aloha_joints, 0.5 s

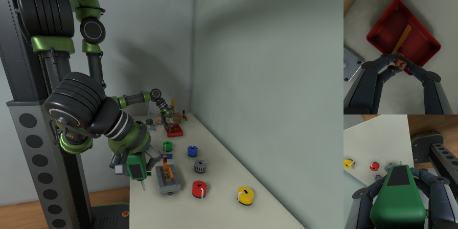R joints 62 1 129 50 -110 158, 324 -436 256, 8 37 -93, -100 9 -5, 36, tips 0 -27 145, 12 26 146, -12 26 146. L joints 12 -9 107 31 -70 111, 477 267 56, 16 13 -98, 67 -75 1, 1, tips 0 12 144, 12 -13 147, -12 1 142. Torso joints 699. Base. Camera 365 -823 538, 12 93 -34, 99 -12 0
[0.218, -0.163, 1.873, 0.547, -1.215, 1.944, 0.00, 0.000, 0.012, 0.144, 0.012, -0.013, 0.147, -0.012, 0.001, 0.142, 1.081, 0.018, 2.259, 0.880, -1.922, 2.754, 0.28, 0.000, -0.027, 0.145, 0.012, 0.026, 0.146, -0.012, 0.026, 0.146, 0.699, 0.000, 0.000, 0.000]

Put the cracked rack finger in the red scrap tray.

[0.220, -0.162, 1.856, 0.551, -1.201, 1.933, 0.00, 0.000, 0.001, 0.140, 0.012, 0.006, 0.138, -0.012, 0.002, 0.142, 1.082, 0.019, 2.261, 0.882, -1.924, 2.755, 0.17, 0.000, 0.001, 0.134, 0.012, 0.001, 0.137, -0.012, 0.002, 0.138, 0.699, 0.000, 0.000, 0.000]
